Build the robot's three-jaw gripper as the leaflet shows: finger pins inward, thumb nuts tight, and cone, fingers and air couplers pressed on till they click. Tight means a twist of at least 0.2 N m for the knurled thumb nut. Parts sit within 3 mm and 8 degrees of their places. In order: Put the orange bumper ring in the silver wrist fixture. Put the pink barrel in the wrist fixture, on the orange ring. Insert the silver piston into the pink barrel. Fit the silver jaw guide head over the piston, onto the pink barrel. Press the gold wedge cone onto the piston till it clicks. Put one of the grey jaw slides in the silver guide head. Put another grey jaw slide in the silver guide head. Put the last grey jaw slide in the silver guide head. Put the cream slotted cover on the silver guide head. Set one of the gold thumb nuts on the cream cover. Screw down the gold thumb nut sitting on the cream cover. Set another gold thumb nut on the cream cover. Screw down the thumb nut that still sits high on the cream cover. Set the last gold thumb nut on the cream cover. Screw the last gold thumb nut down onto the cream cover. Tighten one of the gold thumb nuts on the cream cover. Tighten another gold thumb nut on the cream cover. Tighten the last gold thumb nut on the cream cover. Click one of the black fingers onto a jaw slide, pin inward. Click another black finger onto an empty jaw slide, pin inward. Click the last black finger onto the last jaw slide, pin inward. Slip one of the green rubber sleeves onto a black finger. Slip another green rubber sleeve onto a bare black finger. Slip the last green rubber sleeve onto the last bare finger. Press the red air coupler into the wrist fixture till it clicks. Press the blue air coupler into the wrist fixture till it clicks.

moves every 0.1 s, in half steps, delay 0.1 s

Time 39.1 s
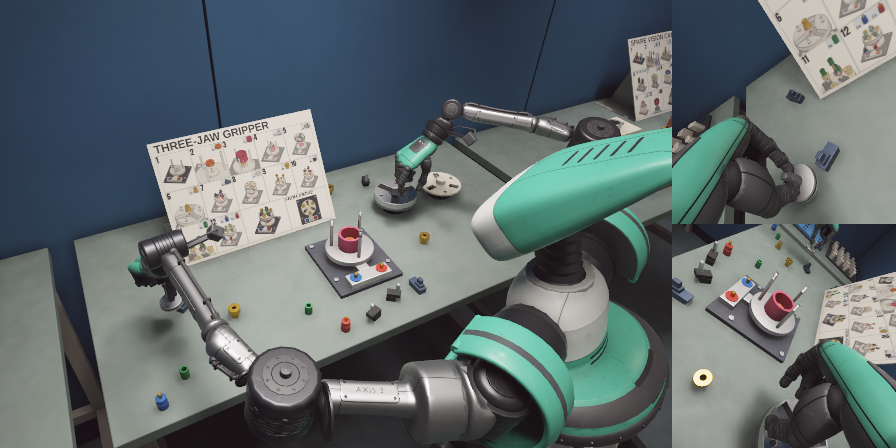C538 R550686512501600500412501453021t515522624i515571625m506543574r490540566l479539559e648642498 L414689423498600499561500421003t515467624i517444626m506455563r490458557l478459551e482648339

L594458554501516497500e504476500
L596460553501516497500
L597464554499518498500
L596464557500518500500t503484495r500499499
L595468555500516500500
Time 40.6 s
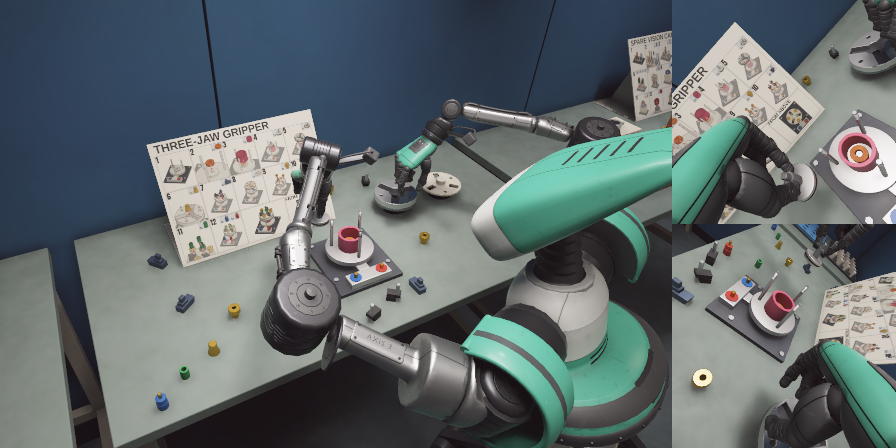C538 R550686512501600500412501453021t515522624i515571625m506543574r490540566l479539559e648641498 L493666468499600499519499402003t516467624i517444626m506455563r490457556l478458551e487633360

L589528550502514499500
L562546534502510499500e507512533
L531560515502506499500e500516514
L508560505
L500550500
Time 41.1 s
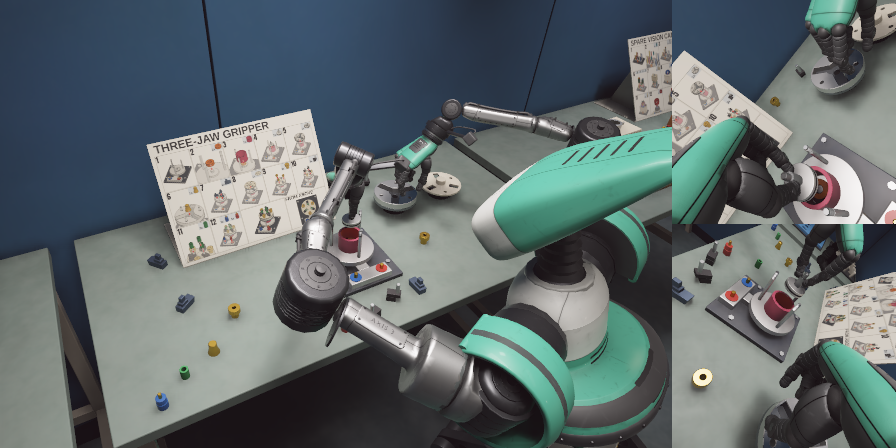C538 R550686512501600500412501453021t515522624i515571625m506543574r490540566l479539559e648641498 L509677478500600499510499400003t516467624i517444626m506455563r490457556l478458551e490634372

L499526498500500500500
Lt503484495
L502498499
hold
L500500500
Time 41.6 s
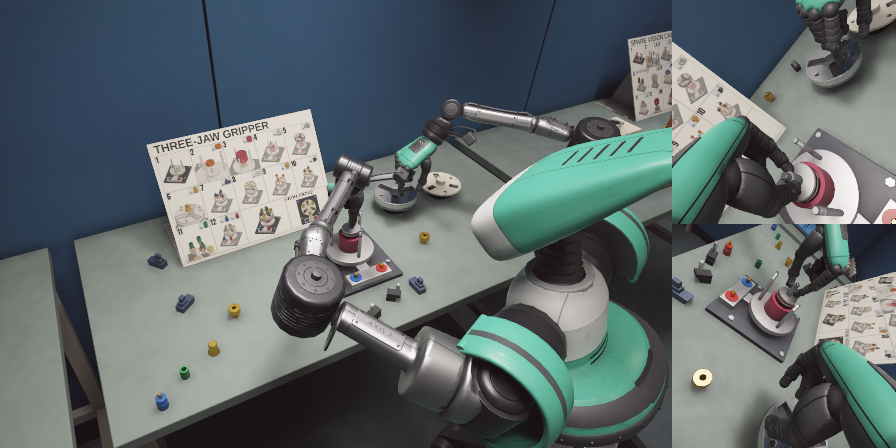C538 R550686512501600500412501453021t515522624i515571625m506543574r490540566l479539559e648642498 L509682478500600499509499400003t517468624i517444626m506455563r490457556l478458551e489637372

L500504500
L500508500501500502500
L500508500
L498506501
L498504501
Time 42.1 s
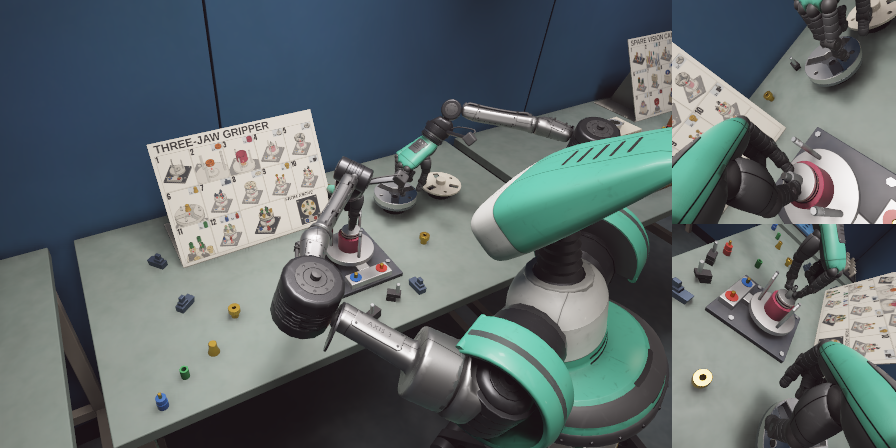C538 R550686512501600500412501453021t515522624i515571625m506543574r490540566l479539559e648642498 L509684478499600500509500400003t517467624i517444626m506455563r490457556l478458551e489637372

L500504500
L500506500
L500506500
hold
hold
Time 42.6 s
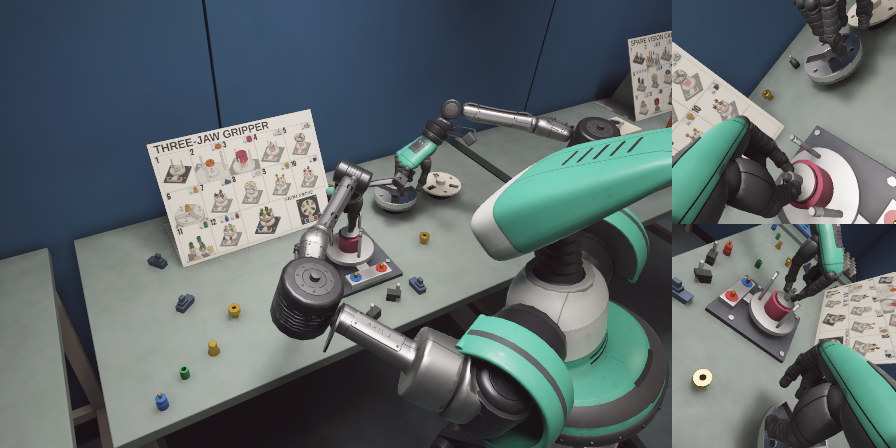C538 R550686512501600500412501453021t515522624i515571625m506543574r490540566l479539559e648642498 L508685478499600500509500400003t517468624i517444626m506455563r490457556l478458551e489638372

L502498499
hold
hold
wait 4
Rt500498500i500504500m500500501
Rt500485501i500519499m499504511r500499505l500500501
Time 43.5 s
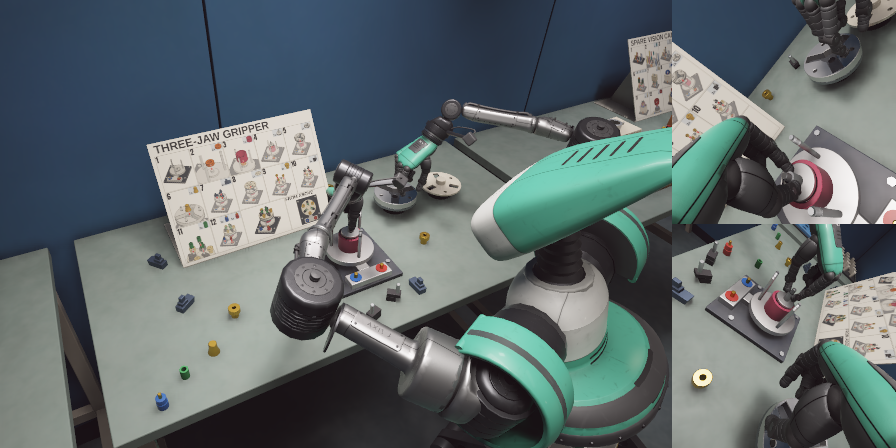C538 R550686512501600500412501453021t515522624i515571625m506543574r490540566l479539559e648642498 L508685478499600500509500400003t517468624i517444626m506455563r490457556l478458551e489638372

Rt500464497i500535495m498527535r498509529l500500515
Rt501452486i505547485m498565537r495545547l496520540
Rt500460483i504534486m499578519r495581533l492562538
Rt499477486i505522488m500554500r499573509l489583507
Rt500492493i502509494m500523494r502544491l492561485
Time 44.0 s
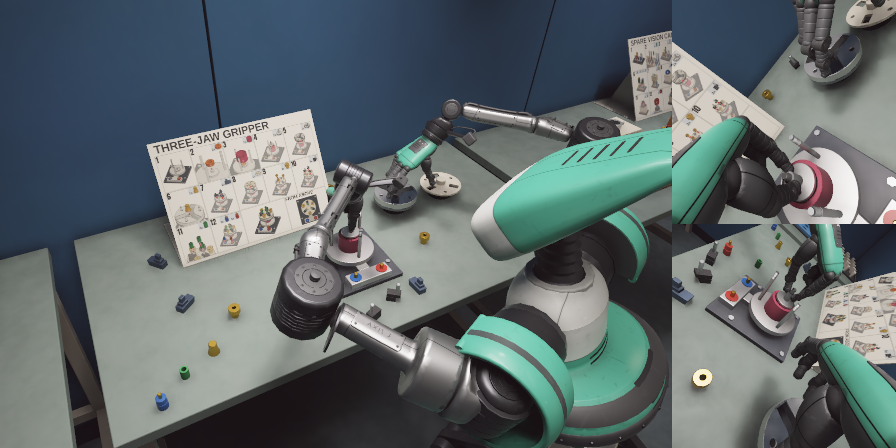C538 R550686512501600500412501453096t515473615i519621613m504603616r484583616l475561602e648642498 L508685478499600500509500400003t517468624i517444626m506455563r490457556l478458551e489638372

Rt501497496m500509496r503516492l499527481
Rr501508495l501508491
hold
Re501490497
Rr500501500e498476494
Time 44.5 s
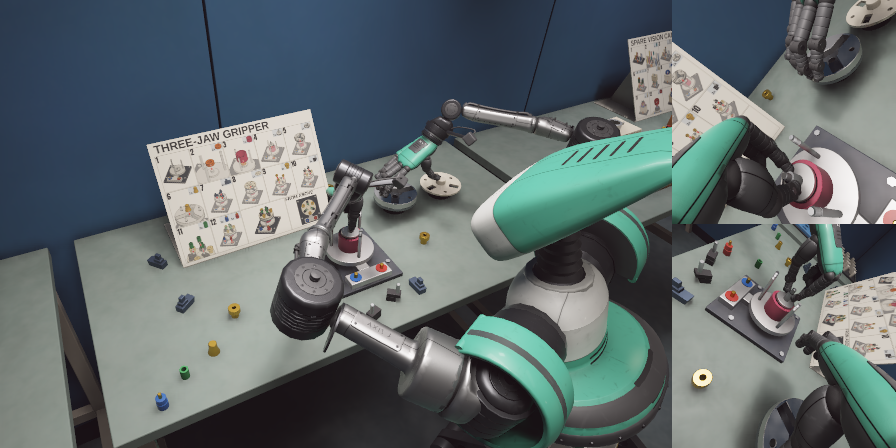C538 R550686512501600500412501453096t516464606i521630607m504630609r487630605l469625584e648642498 L508685478499600500509500400003t517468624i517444626m506455563r490457556l478458551e489638372

Re497470492
R500498500e498478494 L501498497
Re498486497
hold
hold
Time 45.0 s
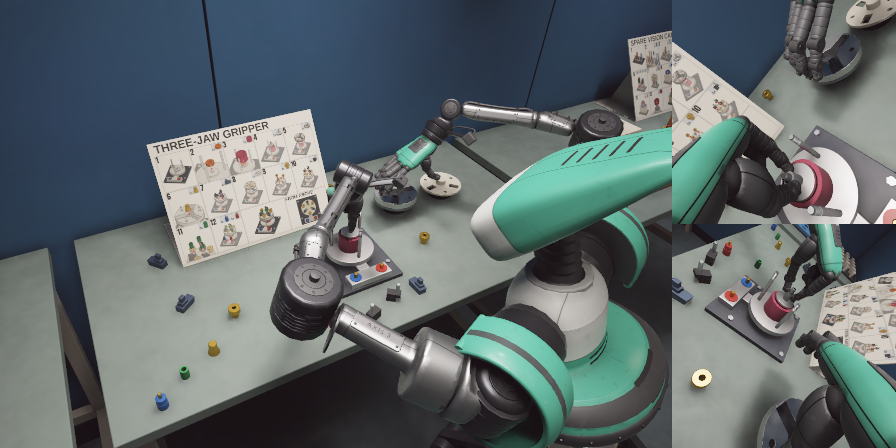C538 R550686512501600500412501453096t516464606i521630607m504630609r487631605l469625583e647636497 L508685478499600500509500400003t517468624i517444626m506455563r490457556l478458551e489638372

hold
L500498500
Re498488497
hold
hold
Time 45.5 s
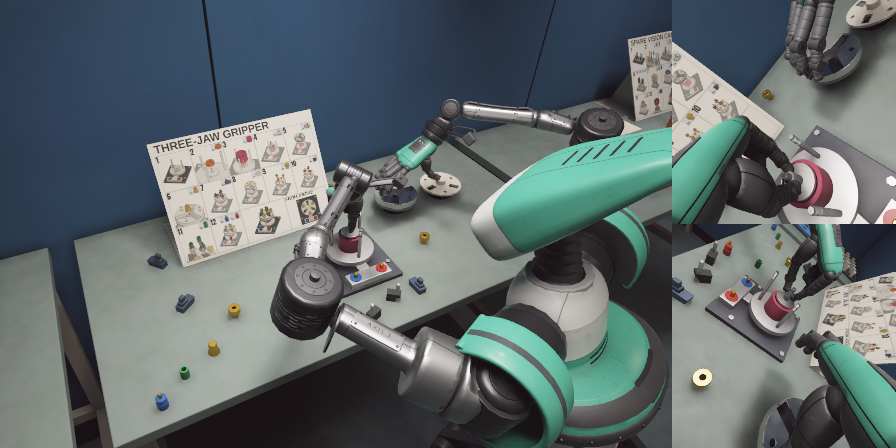C538 R550686512501600500412501453096t516464606i521630607m504630609r487631605l469625583e647635496 L508685478499600500509500400003t517467624i517444626m506455563r490457556l478458551e489638372

hold
L500508500
L500516500
L499522498i501514495
L499520498t502488496i501511496
L499514498t501496499i501504499
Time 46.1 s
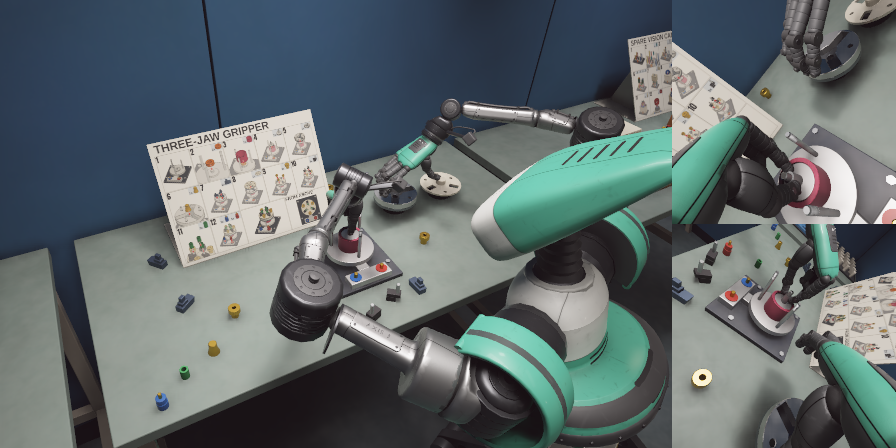C538 R550686512501600500412501453096t516464606i521630607m504630609r487631605l469625583e647634496 L508688478499600500509500400003t517467624i517444626m506455563r490457556l478458551e488639372

L502506499t499501500i501500500
L502502499t499502500i500499500
Lt499502500i500498500
Lt500502500i500498500
Lt500502500
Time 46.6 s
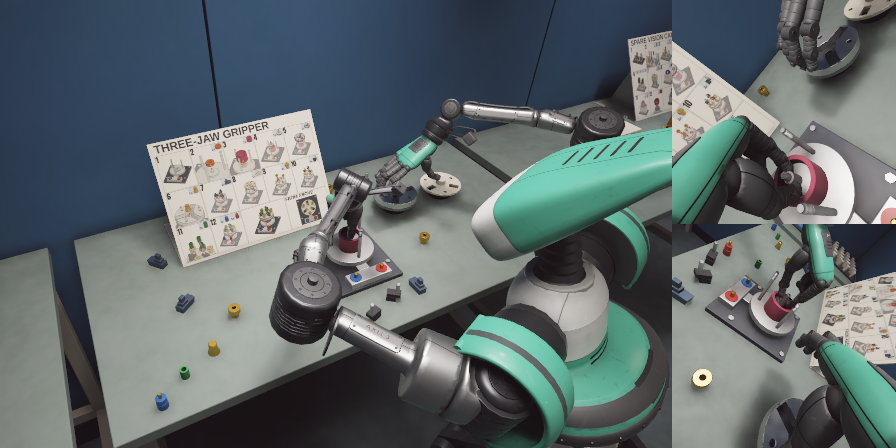C538 R550686512501600500412501453096t516464606i521630607m504630609r487631605l469625583e647634496 L508690478499600500510500400006t517470625i517442626m506455563r490457556l478458551e488640372

L500496500t500501500i500497500m500500502r500501502l500501501
L500488500503500501500t499498500i499497499m500502504r500502504l501502503
L500470500t499497500m500502508r500503505l501502506e503484498
L499452498500500500500m500501504r500501506l500500504e506476498
L502436499m500500502l500500502e509470499
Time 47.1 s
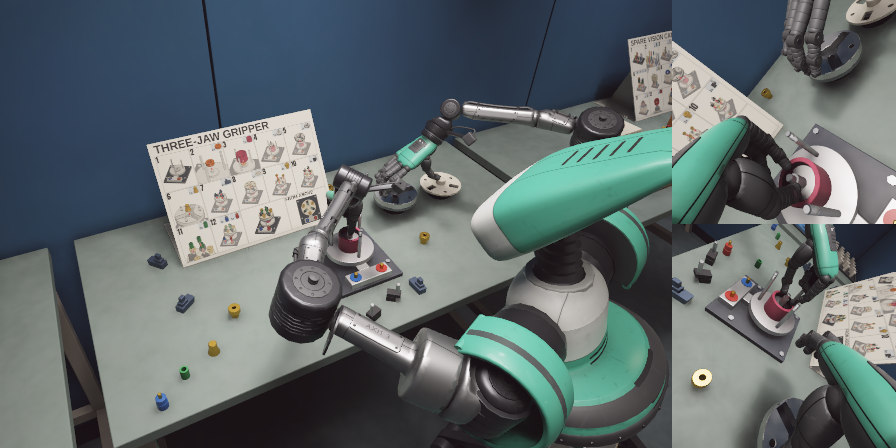C538 R550686512501600500412501453096t516464606i521630607m504630609r487631605l469625583e647635496 L508686478499600501509501400007t516469625i516438625m506457569r490460560l479461556e488639371

L502432499t499499500i499500500m500500502r500499503l500500502
L500438500r500500502
L500456500m500500502r500500502l500500502
L500474500m500500502
Lm500500502
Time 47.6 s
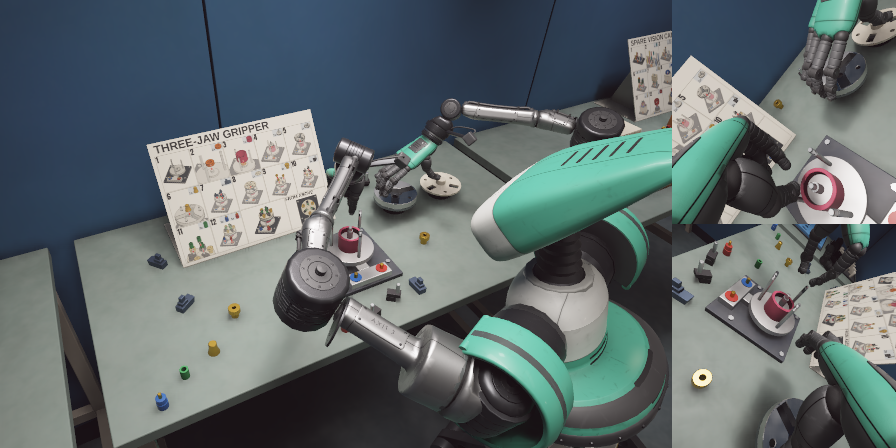C538 R550686512501600500412501453096t516464606i521630607m504630609r487631605l469625583e647635496 L508672478499600500509501400006t515468624i515438625m506457571r490459565l478460559e490633372

Lm500500502r500501501
Ll501501501
B500500499
B501503491
B502507476
B503512460
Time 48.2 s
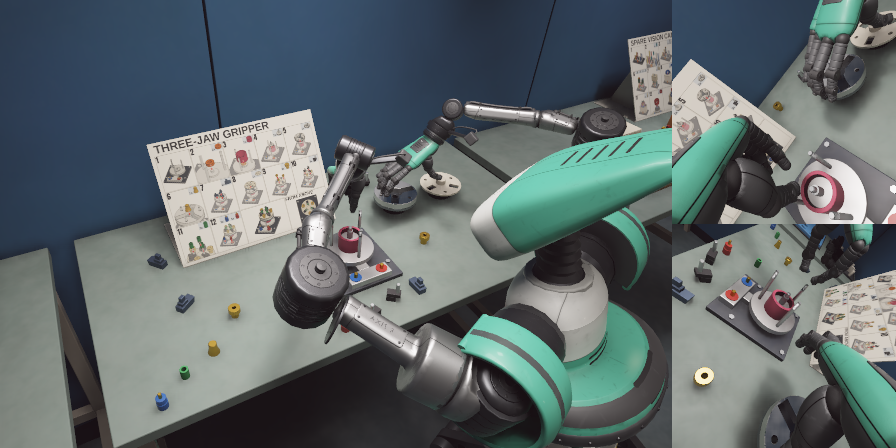C538 R552686513501600500411501455096t516464606i521630607m504630609r487631605l469625583e648635496 L510672479499600500508500400006t515468625i515438625m506457574r490460566l479461560e490633372

B503516446
B504519436
B505520431
B506520430
B505519435
